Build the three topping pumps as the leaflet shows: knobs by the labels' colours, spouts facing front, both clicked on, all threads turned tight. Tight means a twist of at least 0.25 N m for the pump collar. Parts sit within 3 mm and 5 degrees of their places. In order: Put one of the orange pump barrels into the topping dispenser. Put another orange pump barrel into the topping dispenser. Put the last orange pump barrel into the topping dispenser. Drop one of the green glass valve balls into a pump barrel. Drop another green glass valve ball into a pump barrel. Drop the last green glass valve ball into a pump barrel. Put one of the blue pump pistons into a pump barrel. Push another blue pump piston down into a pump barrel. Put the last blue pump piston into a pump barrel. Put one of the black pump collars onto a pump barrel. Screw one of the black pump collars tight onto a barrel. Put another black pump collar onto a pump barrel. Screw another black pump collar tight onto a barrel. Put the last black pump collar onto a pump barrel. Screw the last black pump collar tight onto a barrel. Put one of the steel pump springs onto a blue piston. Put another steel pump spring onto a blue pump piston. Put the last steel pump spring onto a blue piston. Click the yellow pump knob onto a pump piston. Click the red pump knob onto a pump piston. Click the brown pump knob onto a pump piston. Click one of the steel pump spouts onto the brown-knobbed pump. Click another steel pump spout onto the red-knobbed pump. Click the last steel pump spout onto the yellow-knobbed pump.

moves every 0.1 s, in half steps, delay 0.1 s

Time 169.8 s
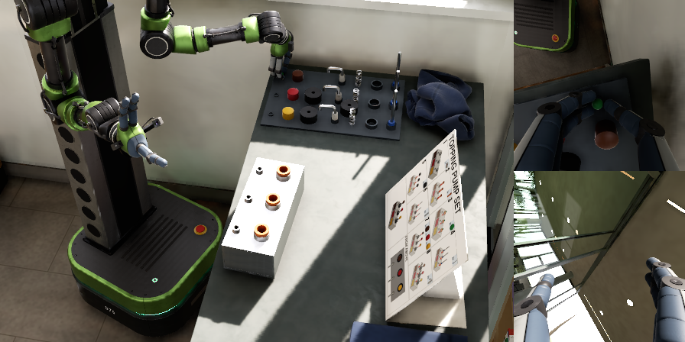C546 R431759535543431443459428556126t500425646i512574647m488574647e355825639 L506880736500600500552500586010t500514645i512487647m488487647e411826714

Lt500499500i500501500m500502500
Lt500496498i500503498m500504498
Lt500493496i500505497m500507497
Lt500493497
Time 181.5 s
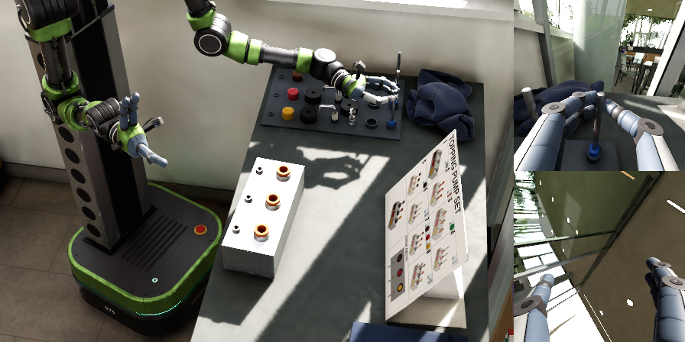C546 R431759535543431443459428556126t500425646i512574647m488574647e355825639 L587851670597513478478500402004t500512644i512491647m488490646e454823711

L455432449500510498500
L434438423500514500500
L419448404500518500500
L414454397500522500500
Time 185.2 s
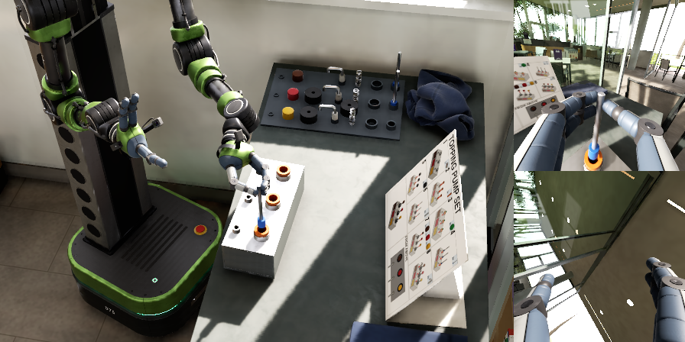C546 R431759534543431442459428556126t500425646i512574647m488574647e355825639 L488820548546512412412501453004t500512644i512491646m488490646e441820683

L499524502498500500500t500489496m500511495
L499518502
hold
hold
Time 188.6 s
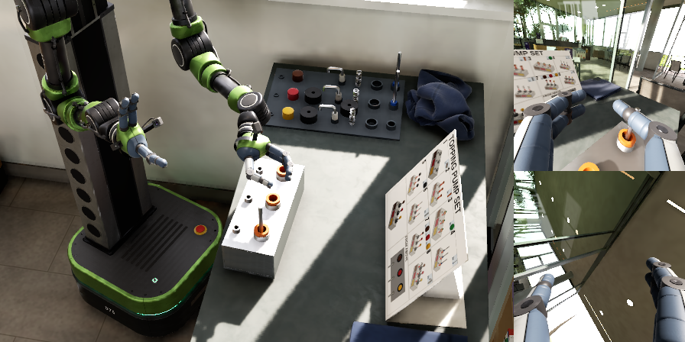C546 R431759534543431443459428556126t500425646i512574647m488574647e355825639 L502827567553512416416500446038t500528646i512473647m488473646e440824694

L582492620500480498500
L582494620500480498500
L583494622500480500500
L583494622500478500500
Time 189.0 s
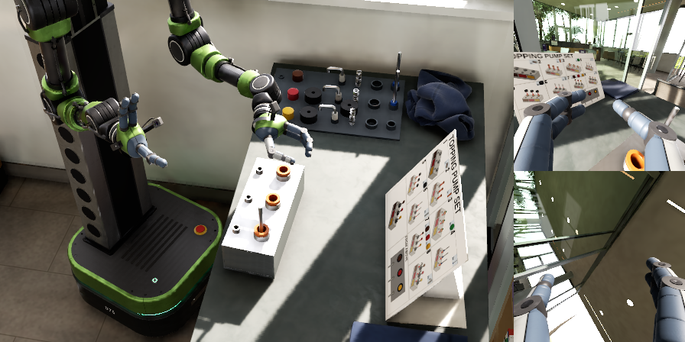C546 R431759534543431443459428556126t500425646i512574647m488574647e355825639 L517826588563512423423500437038t500528646i512473647m488473646e436826705

L583496622500478500500
L581498623500476500500
L583500622500476500500
L580502621500476500500
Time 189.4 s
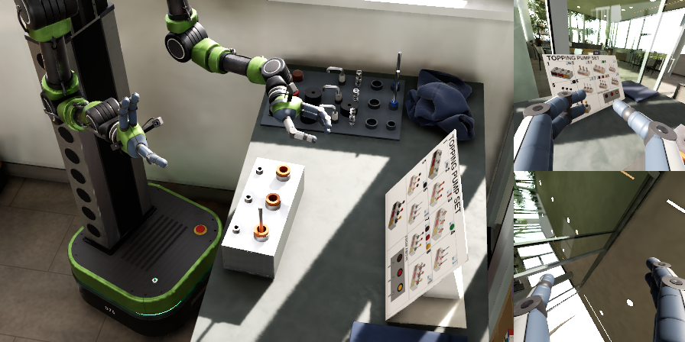C546 R431759534543431443459428556126t500425646i512574647m488574647e355825639 L531826608572512431431500428038t500528646i512473647m488473646e434827710

L582504620500476498500
L582504620500476498500
L582506620500476500500
L582510620500474500500
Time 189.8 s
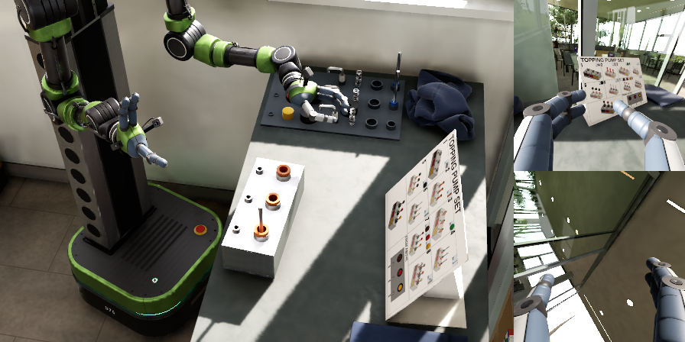C546 R431759534543431443459428556126t500425646i512574647m488574647e355825639 L543826625579512440439500421038t500528646i512473647m488473646e433827712

L582512620500474500500
L582514620500476500500
L580514621500476500500
L582516620500476500500
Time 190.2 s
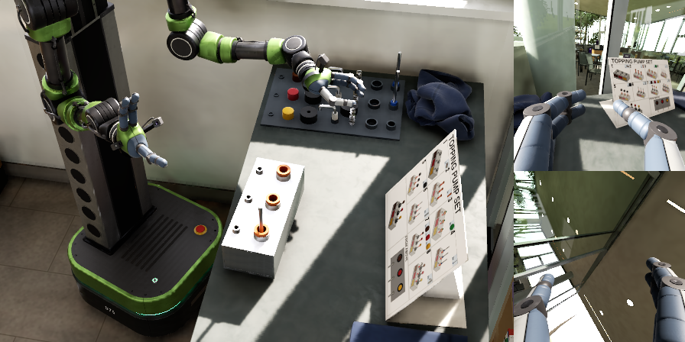C546 R431759534543431443459428556126t500425646i512574647m488574647e355825639 L558829646587512452451500413038t500528646i512473647m488473646e436827713

L580518621500476500500
L582518620500476500500
L582516620500478500500
L582518620500478500500
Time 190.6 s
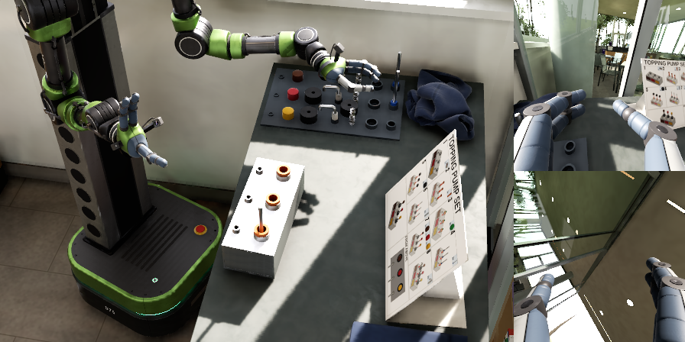C546 R431759535543431443459428556126t500425646i512574647m488574647e355825639 L572832665592512463463500407038t500528646i512473647m488473646e441826713

L582518620500478500500
L580520619500478500500
L577520615500480500500
L564526596500484500500
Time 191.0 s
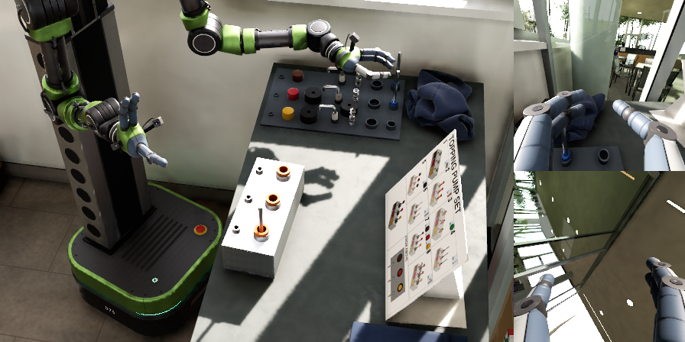C546 R431759535543431443459428556126t500425646i512574647m488574647e355825639 L584835682595512472472500404038t500528646i512473647m488473646e448825715

L548528573500488500500
L527524543
hold
hold
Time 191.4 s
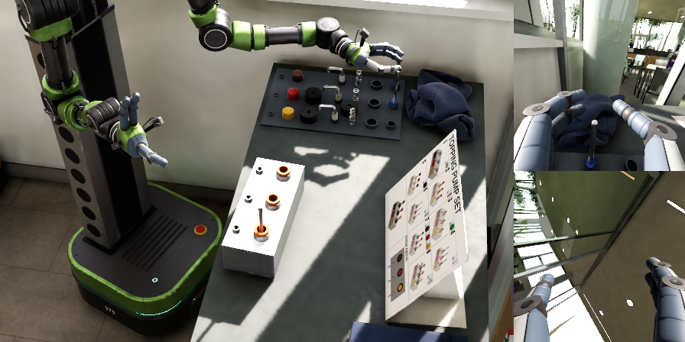C546 R431759535543431443459428556126t500425646i512574647m488574647e355825639 L592839693597512478478499402038t500528646i512473647m488473646e456822717

L499500502
hold
hold
L498514500t500495500i500504500m500503501
L498532500i500505500m500504501
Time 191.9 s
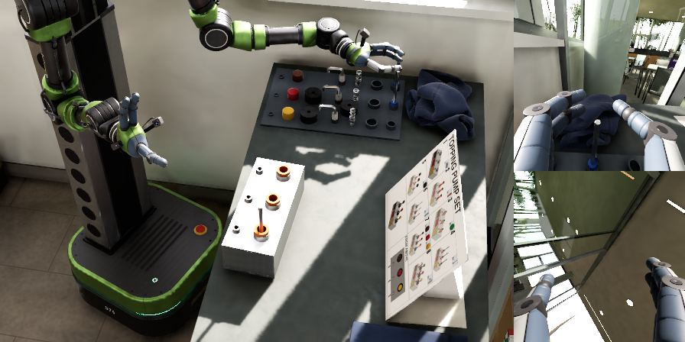C546 R431759535543431443459428556126t500425646i512574647m488574647e355825639 L592840694597512479478500402038t500528646i512473647m488473646e456822717

L498546499t500494500i500505500m500504500
L498552499t500494500i500505500m500506500
L498552499t500494500i500505500m500506500
L498548500t500494500i500505500m500505500
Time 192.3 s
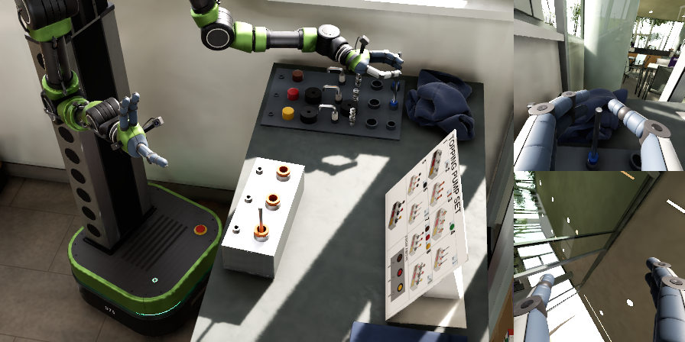C546 R431759535543431443459428556126t500425646i512574647m488574647e355825639 L592847694597512478478500402024t500521646i512479647m488479647e457822717

L498532500t500494500i500505500m500506500
Lt500494500i500505500m500506500
Lt500494500i500505500m500505500
Lt500494500i500505500m500506500
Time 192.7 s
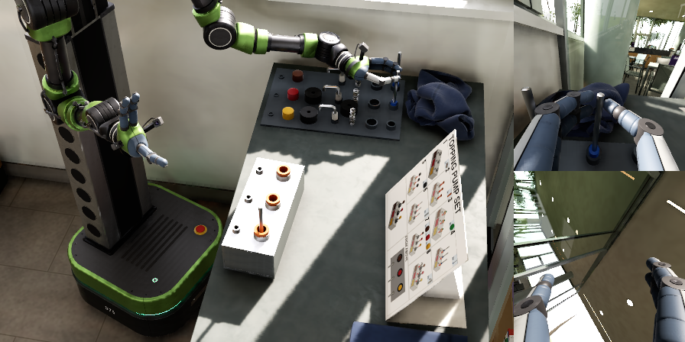C546 R431759535543431443459428556126t500425646i512574647m488574647e355825639 L592852694597512478478500402011t500513646i512485647m488485647e459821717

Lt500494500i500505500m500506500
Lt500499500i500502500m500501500
Lt500494497i500504498m500505498
Lt500489494i500508496m500509496
Lt500485492i500511495m500512494
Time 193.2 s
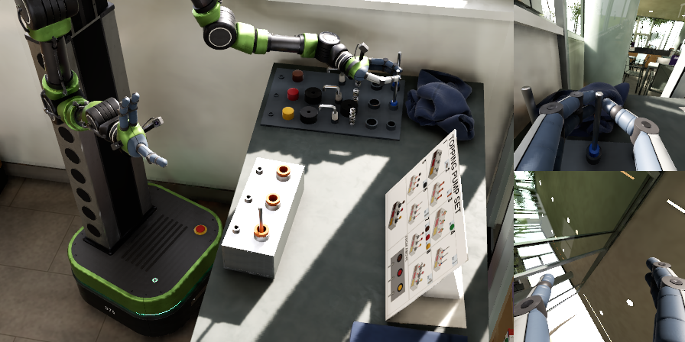C546 R431759535543431443459428556126t500425646i512574647m488574647e355825639 L592852694597512479478500402006t500511646i512488647m488487648e459821717

hold
Lt500487494
hold
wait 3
L496486499
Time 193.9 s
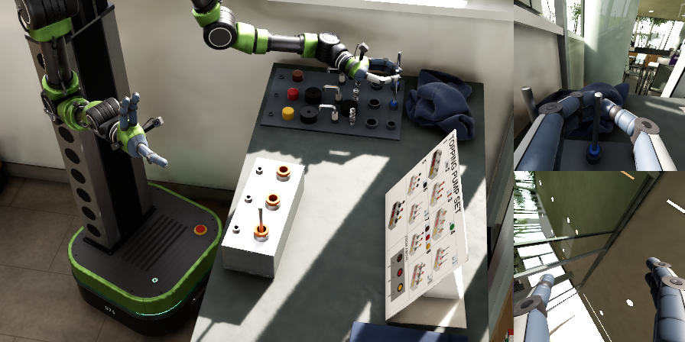C546 R431759535543431443459428556126t500425646i512574647m488574647e355825639 L592852694597512479478500402003t500509645i512488646m488488646e459821717

L495472497
L486448485500502500500
L474432469500504500500
L451428442502508500500
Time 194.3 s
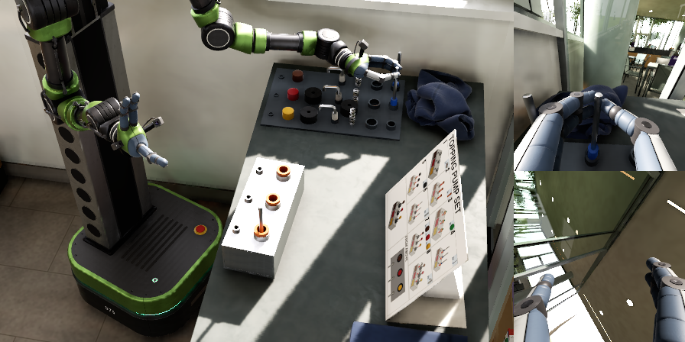C546 R431759535543431443459428556126t500425646i512574647m488574647e355825639 L591848693597512478478500402003t500509645i512488646m488487647e458822717

L429436416500512500500
L414446397500516500500
L407452388500518498500
L407456387500520498500
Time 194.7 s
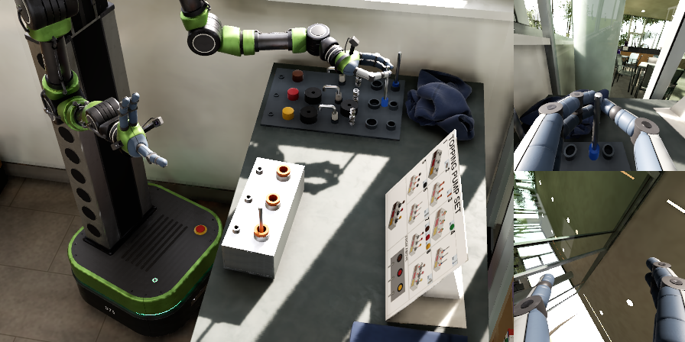C546 R431759535543431443459428556126t500425646i512574647m488574647e355825639 L581838679595513472472500404003t500509645i512488646m488488646e448825715

L407456387500520498500
L407458387500520500500
L407458385500522500500
L407460385500522500500
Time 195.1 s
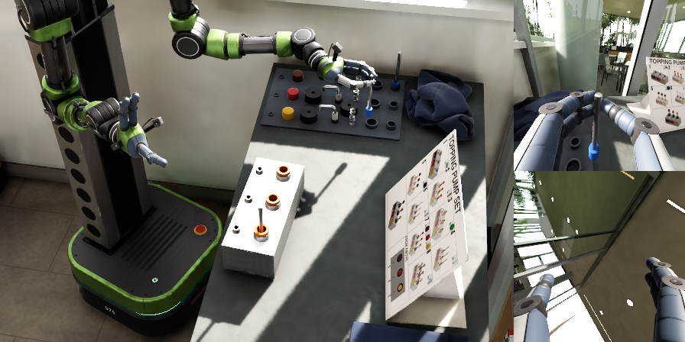C546 R431759535543431443459428556126t500425646i512574647m488574647e355825639 L566832661592513462462500407003t500509645i512488646m488488646e437826714

L405464385500524498500
L405466385500524498500
L405468385500524498500
L407470385500524500500
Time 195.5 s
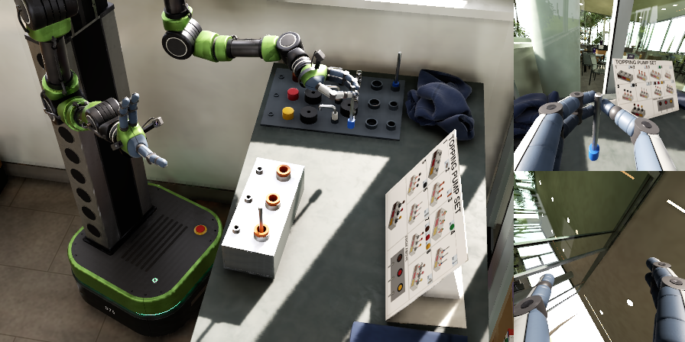C546 R431759534543431443459428556126t500425646i512574647m488574647e355825639 L551826642587512451451500413003t500509645i512488646m488488646e431827714

L405472385500526500500
L405474385498526500500
L405476385498526500500
L405478385500526500500
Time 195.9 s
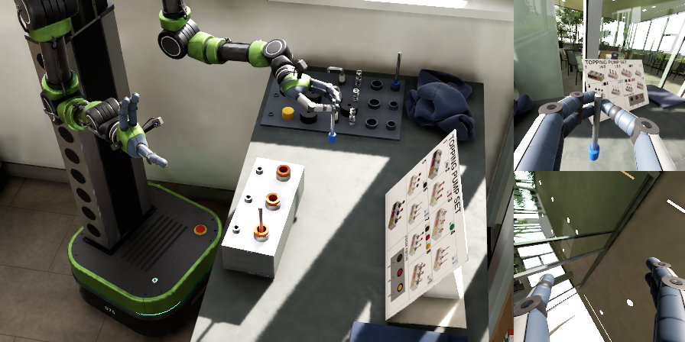C546 R431759534543431442459428556126t500425646i512574647m488574647e355825639 L536822623579512440440500420003t500509645i512488646m488488646e428827714

L404482383500526500500
L404484383500526500500
L404486383500524500500
L404486383500524500500
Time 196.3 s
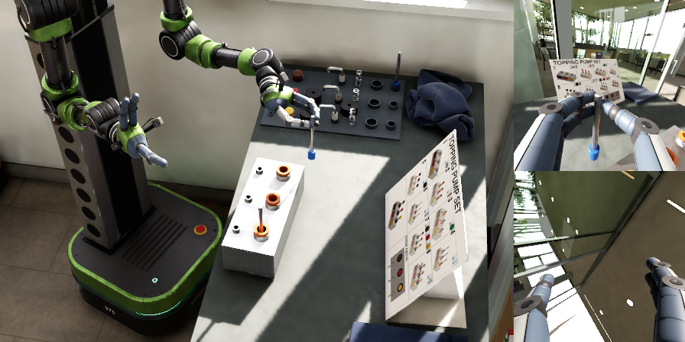C546 R431759534543431442459428556126t500425646i512574647m488574647e355825639 L521819604571512430430500429003t500509645i512488646m488488646e430827713

L404486383500524500500
L404486383498522499500
L407490387500522500500
L421502404500518500500
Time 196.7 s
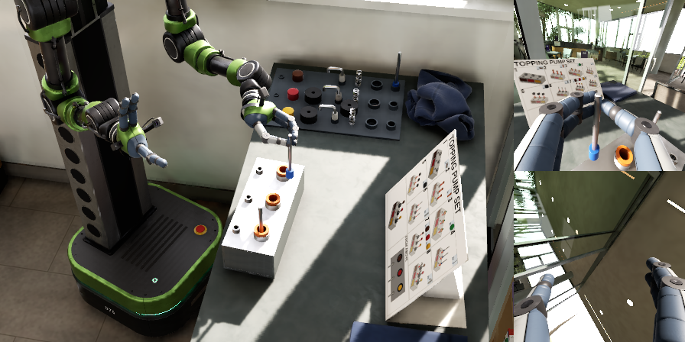C546 R431759534543431442459428556126t500425646i512574647m488574647e355825639 L505818585562512422422500438003t500509645i512488646m488488646e433827708

L440510428500514500500
L461514458
hold
hold
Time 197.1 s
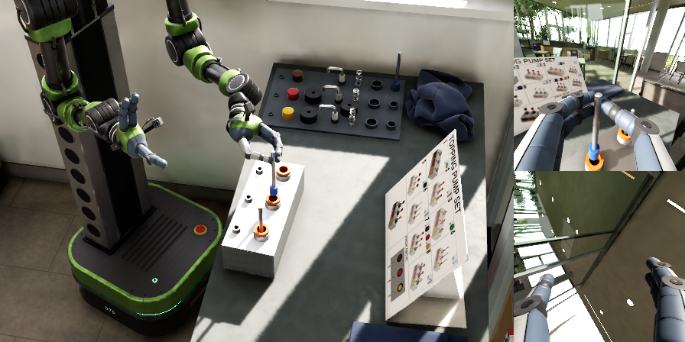C546 R431759534543431442459428556126t500425646i512574647m488574647e355825639 L496819574556512418418500443003t500509645i512488646m488488646e435826702

hold
Lt500489495m500512495
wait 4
L501498504
hold
hold
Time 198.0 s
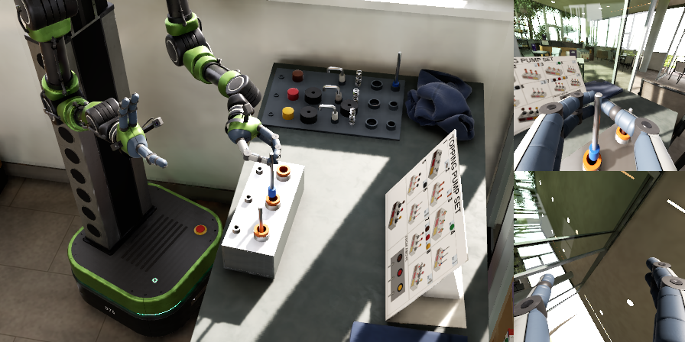C546 R431759534543431442459428556126t500425646i512574647m488574647e355825639 L496819573556512418417500444003t500509645i512488646m488488646e435826702

hold
L500508502
L500516500
L500524500502500500500
L500526502
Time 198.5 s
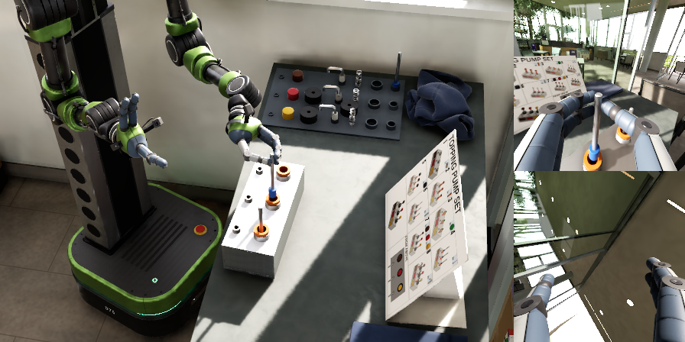C546 R431759534543431442459428556126t500425646i512574647m488574647e355825639 L496821573556512418417500444003t500509645i512488646m488488646e435826702

L499520502
hold
hold
hold
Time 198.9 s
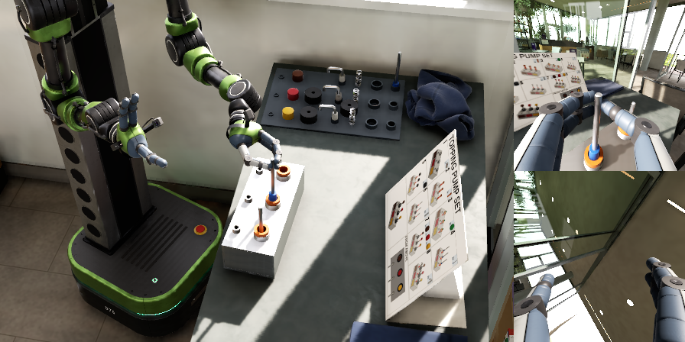C546 R431759534543431442459428556126t500425646i512574647m488574647e355825639 L496824573556513418417501444003t500509645i512488646m488488646e435826702

hold
L500512502t500483492i500516493m500517493
L500528502t500481490i500517492m500518492
L500544502
L499562502
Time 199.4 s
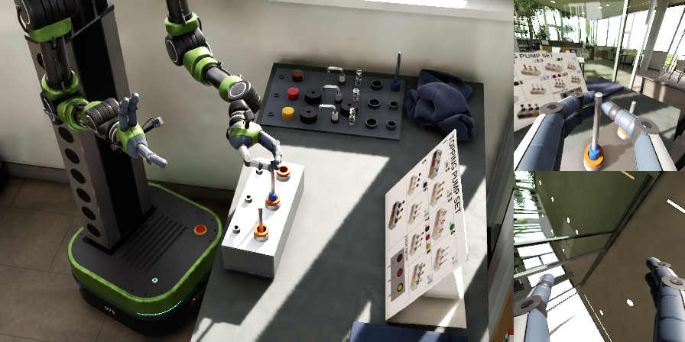C546 R431759534543431443459428556126t500425646i512574647m488574647e355825639 L496825573556512418417501444003t500509645i512489646m488488646e435826702

L498566500t500486492i500510496m500512495
L500560500
L499556502t500505504i500496503m500497503
L497548503i500499503m500499503
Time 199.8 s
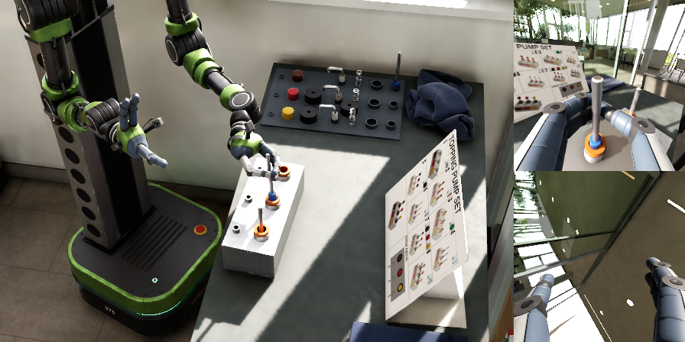C546 R431759534543431442459428556126t500425646i512574647m488574647e355825639 L496835573556513418417501444000t500500641i512495644m488496644e434826703

L497532503m500501502
Lm500500501
Lt500493497i500505497m500506497
Lt500486493i500510495m500511494
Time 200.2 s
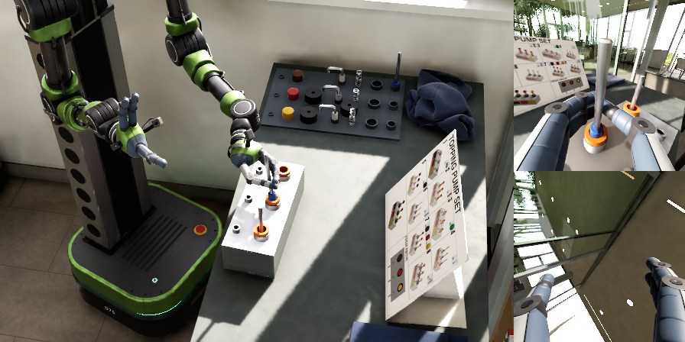C546 R431759534543431443459428556126t500425646i512574647m488574647e355825639 L496841573556513418417501444000t500505645i512494647m488494647e435826702

Lt500492496i500505497m500507496
Li500505498
Lt500497499i500503499m500504499
Lt500502500i500500501m500501500
Lt500508502i500494501m500495501
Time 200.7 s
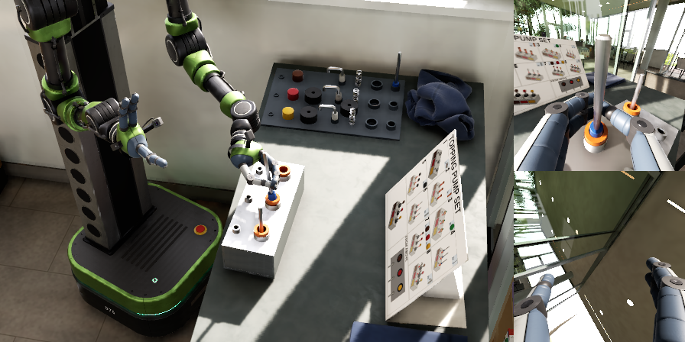C546 R431759534543431443459428556126t500425646i512574647m488574647e355825639 L496841573556513418417501444000t500503644i512495646m488495646e435826702

Lt500516501i500486500m500486500
Lt500518501i500484500m500484500
hold
L500498502
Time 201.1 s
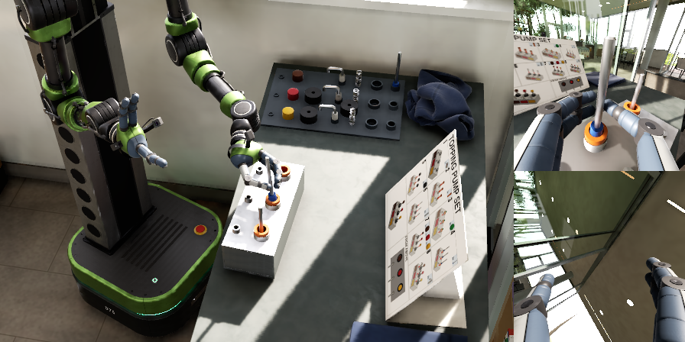C546 R431759534543431442459428556126t500425646i512574647m488574647e355825639 L496841573556513418417501444015t500517645i512484646m488485646e435826702

hold
hold
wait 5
L497496503498500500500
L494486510493500498500
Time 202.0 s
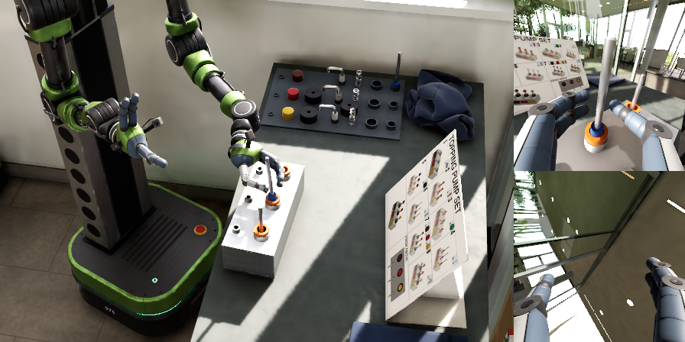C546 R431759534543431443459428556126t500425646i512574647m488574647e355825639 L496841573556513418417501444027t500523645i512478646m488479646e435826702

L490472517486500493500
L487460522481500490500
L486454526479500489500
L486452528478500487500
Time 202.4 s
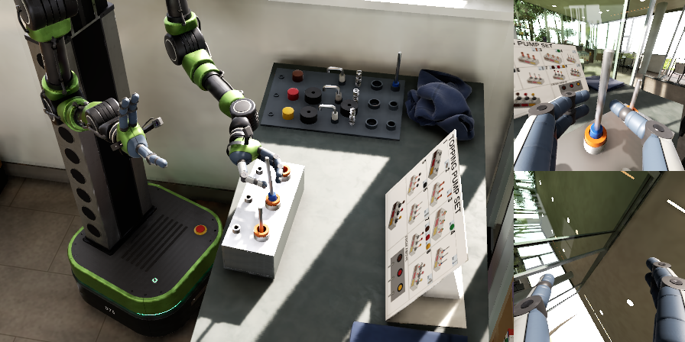C546 R431759534543431443459428556126t500425646i512574647m488574647e355825639 L495838575556507417417500444027t500523645i512478646m488479646e433826704

L486452528476500487500
L486452526476500487500
L485456524479500489500
L490468517486500491500
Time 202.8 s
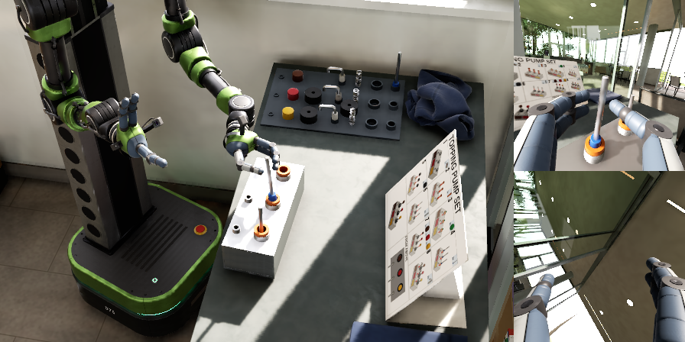C546 R431759534543431443459428556126t500425646i512574647m488574647e355825639 L493830579556492417417498444027t500523645i512478646m488479646e431827709

hold
L497492505
hold
L499498502
